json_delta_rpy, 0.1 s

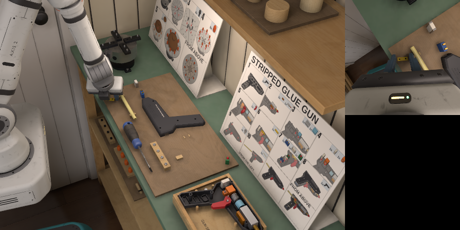R 396 219 23, 14 43 -89, 95 -32 0, 36. Base. Camera 290 -936 1035, 20 69 -69, 96 -27 0

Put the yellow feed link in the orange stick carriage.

{"arm": {"grip": 0.01}}
